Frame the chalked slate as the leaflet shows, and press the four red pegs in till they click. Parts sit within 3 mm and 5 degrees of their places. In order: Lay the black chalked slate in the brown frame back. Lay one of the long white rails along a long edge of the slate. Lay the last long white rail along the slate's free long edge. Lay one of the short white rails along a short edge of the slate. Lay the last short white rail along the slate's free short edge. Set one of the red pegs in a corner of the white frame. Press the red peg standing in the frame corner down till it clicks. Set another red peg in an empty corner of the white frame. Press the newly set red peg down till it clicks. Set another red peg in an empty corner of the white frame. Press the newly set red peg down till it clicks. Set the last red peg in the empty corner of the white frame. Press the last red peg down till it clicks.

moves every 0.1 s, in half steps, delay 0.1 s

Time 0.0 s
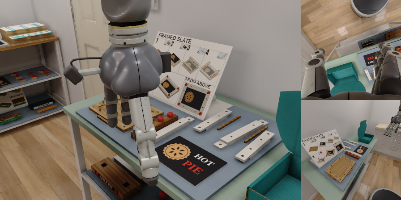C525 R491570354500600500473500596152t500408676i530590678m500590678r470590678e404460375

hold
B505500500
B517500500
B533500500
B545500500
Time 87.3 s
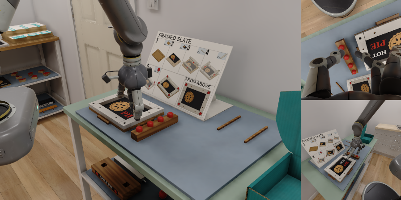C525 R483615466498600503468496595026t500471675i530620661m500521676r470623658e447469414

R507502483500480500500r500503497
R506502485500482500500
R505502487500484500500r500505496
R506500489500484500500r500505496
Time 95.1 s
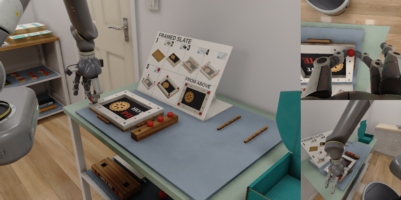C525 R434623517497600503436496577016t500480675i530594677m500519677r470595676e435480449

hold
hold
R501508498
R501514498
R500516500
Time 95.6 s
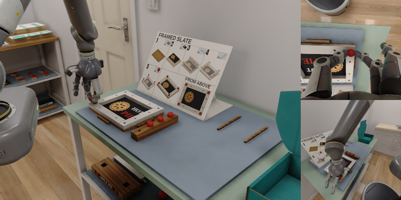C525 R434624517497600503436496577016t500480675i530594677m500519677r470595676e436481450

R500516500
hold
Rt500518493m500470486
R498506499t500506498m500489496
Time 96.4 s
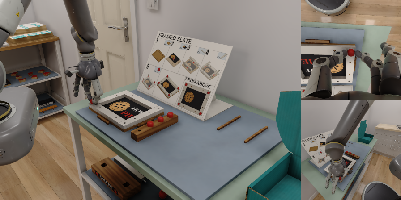C525 R434624517497600503436496577021t500478675i530594677m500522678r470595676e435481450

R491470509i500509496m500504500r500508496
R484482521t500496500i500517491r500517491
R479496527i500521487m500502500r500517490
R482502522t500498501i500519487r500516489
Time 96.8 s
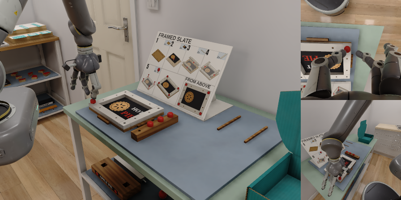C525 R431619521497600503436496577029t500473675i530609669m500525678r470609669e433479449

R488502514i500514490m500501501r500514489
R495504504t500499501i500508493r500510492
R500510500i500504497m500501500r500506495
R501512498i500504496r500504497
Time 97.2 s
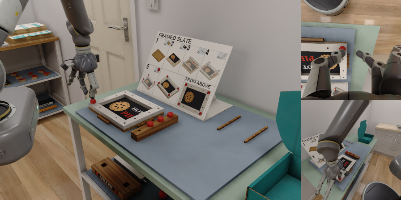C525 R430620522497600503436496577031t500472676i530621660m500526678r470622659e433480451

R501516498t500499500i500504496
R501520498i500502498
R501522498
Rt500498501
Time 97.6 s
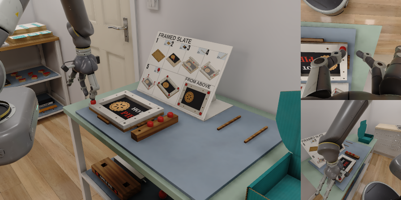C525 R430621522498600502436497577030t500473675i530625657m500526678r470625657e433481452

Rt500497502
Rt500496502
hold
R500512500
R500502500t500495503
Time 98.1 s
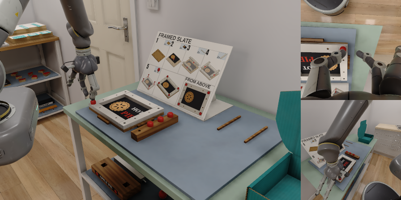C525 R430621522498600502436497577030t500473675i530625657m500526678r470625657e432481452

R500492500
R501486498
R502484496t500499500
R514484487t500502499
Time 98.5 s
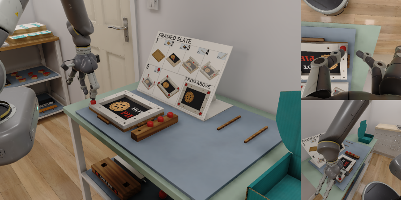C525 R430619522497600503436496577034t500469677i530625657m500526678r470625657e433480451

R531482475
R550484461
R562490446
R572494440
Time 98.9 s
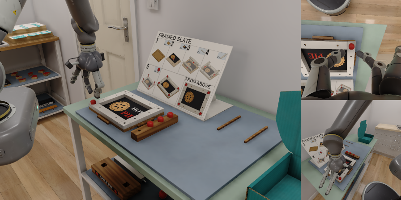C525 R438616515497600503436496577033t500470676i530625657m500527678r470625657e435477445

R576496436
R577496434
R577498434
R579498435
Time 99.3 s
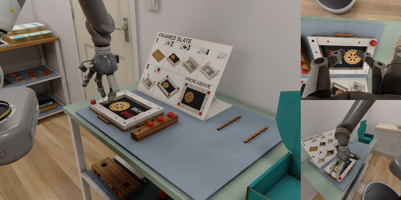C525 R455615501497600503436495577033t500470676i530625657m500527678r470625657e441474435

R579498435
R577500434
R577500434
R577498434
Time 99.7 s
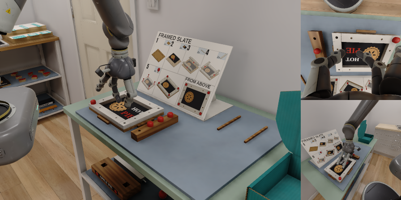C525 R474615485497600503436495577033t500470676i530625657m500527678r470625657e448472423

R577500434501498498500
R572502438
R567504445
R554508456
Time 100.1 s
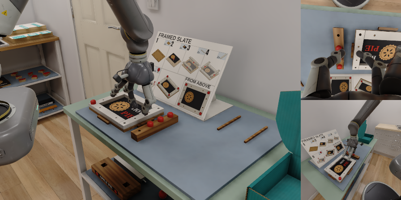C525 R488615473497600504435495576033t500470676i530625657m500527678r470625657e452473416

R537514467
R517524484
R506528497
R500518500
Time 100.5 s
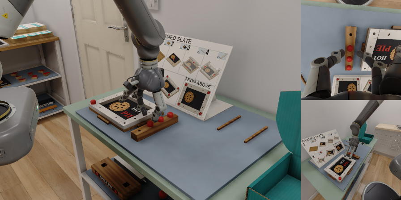C525 R495619467497600504435495576033t500470676i530625657m500527678r470625657e457475412

R500506500
hold
hold
R500508500498502499500
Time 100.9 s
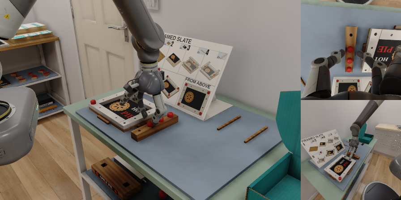C525 R495621467498600504435496576033t500470676i530625657m500527678r470625657e458476413

R500514500
R499520502
R500520500
R500516500500500500500
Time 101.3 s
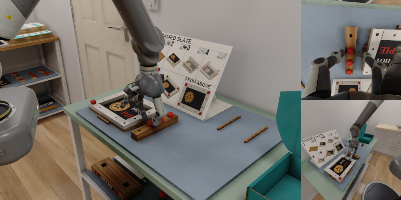C525 R495624467498600503436496577033t500470676i530625657m500527678r470625657e459478415

R500510500
R500506500
hold
hold
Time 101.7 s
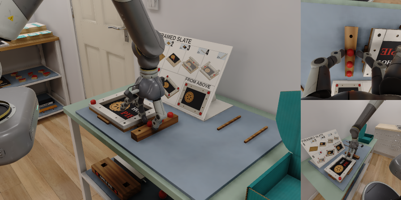C525 R495626467498600503436496577033t500470676i530625657m500527678r470625657e460479416

Rt500505499m500496500
Rt500513499m500489500
Rt500512500m500489500
Rt500507498i500498502m500491497r500498502
R500500500t500514494i500493506m500478490r500493506
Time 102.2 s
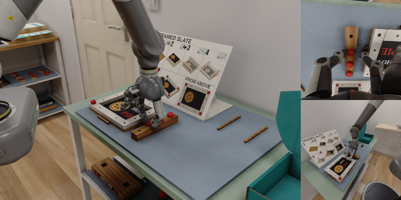C525 R495626467498600503436497577019t500478676i530624657m500520679r470625657e460479416

Rt500523488i500493506m500464480r500493506
Rt500525488i500492506m500463480r500492506
Rt500526488i500492506m500461479r500492506
Ri500492506r500492506
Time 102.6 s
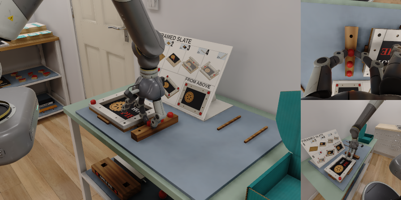C525 R495626467498600503436497577016t500480675i530616664m500519677r470617664e460479416

Ri500492505r500492505
Ri500492505r500492505
R500496500i500492505r500492505
R500472500i500492505r500492505
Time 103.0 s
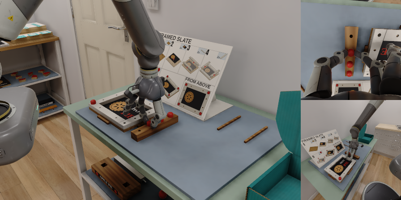C525 R495626467498600503436497577016t500480675i530607670m500519677r470607670e460479416

R497448501i500492504r500492505
R485452503
R469470508
R448486514i500496501r500499500
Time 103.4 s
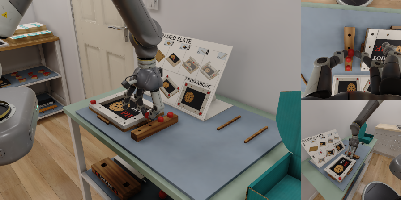C525 R493617468498600503436497577016t500480675i530598675m500519677r470598675e456475413

R433492517
R427498519
R429502519499500502500r500498500
R443510515
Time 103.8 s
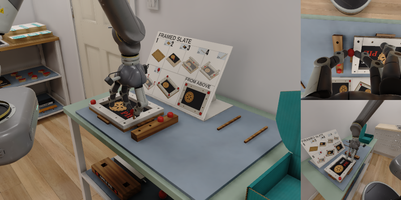C525 R479616471498600503436497577016t500480675i530594676m500519677r470598675e449470415

R460514511
R479514505
R495510502
R500506500
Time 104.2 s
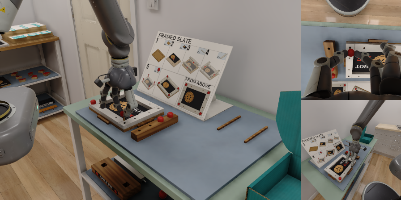C525 R471619474497600502436497577016t500480675i530594676m500519677r470595676e447470419

hold
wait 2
R499502497
R499504497
R499506497
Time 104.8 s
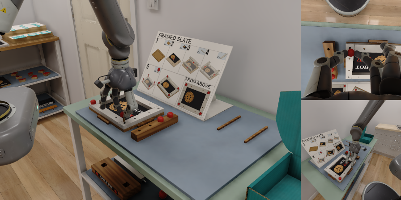C525 R471619473497600502436496577016t500480675i530594676m500519677r470595676e447471419

R500508500
R500510500
R500510500
R501508498
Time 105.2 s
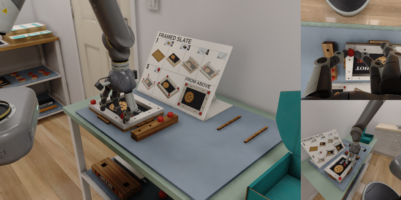C525 R471621473497600502436496577016t500480675i530594676m500519677r470595676e448471420

R501508498
R500510500
R500510500
R500498500
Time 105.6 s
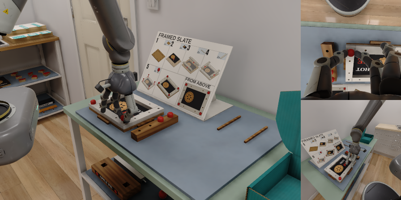C525 R471623473497600503436496577016t500480675i530594676m500519677r470595676e449472421

hold
hold
hold
hold
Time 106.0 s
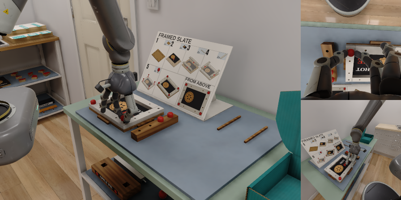C525 R471623473497600502436496577016t500480675i530594676m500519677r470595676e449472421

hold
R499508497
R499518497
R500520500
R500516500
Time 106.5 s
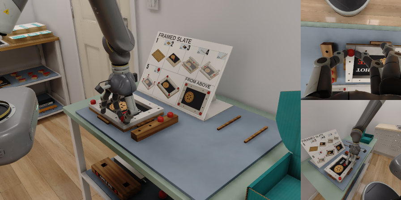C525 R471625473497600503436496577016t500480675i530594676m500519677r470595676e450473422

hold
Rt500519492m500470486r500499501
R498506499t500506498m500489497r500499500
R498500499t500499500m500501500r500500499
